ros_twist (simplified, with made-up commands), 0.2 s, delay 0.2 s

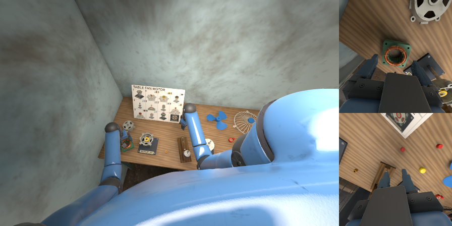R 434 -275 936, -1 1 -100, 39 -92 -1, 36. L 496 179 885, -1 0 -100, 11 -99 0, 94. Base. Camera 95 -25 1757, 50 -19 -84, -35 -94 0

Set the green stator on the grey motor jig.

right_twist: {linear: {x: -0.078, y: -0.270, z: -0.022}, angular: {x: 0.01, y: 0.02, z: -0.70}}
right_gripper: {position: 0.036}
left_twist: {linear: {x: 0.000, y: 0.000, z: 0.000}, angular: {x: 0.00, y: 0.00, z: 0.00}}
left_gripper: {position: 0.094}
cmd_vel: {linear: {x: 0.000, y: 0.000}, angular: {z: 0.00}}
